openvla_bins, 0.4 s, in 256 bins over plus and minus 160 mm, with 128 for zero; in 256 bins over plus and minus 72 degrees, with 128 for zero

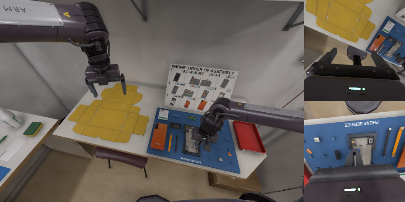R 252 229 672, 0 67 74, -98 -16 14, 8. L -176 -35 526, 0 68 74, 99 -10 9, 110. Base. Camera 703, 0 -68 -74

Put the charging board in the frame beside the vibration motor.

103 148 126 128 128 128 12 128 128 128 128 128 128 255 128 128 128
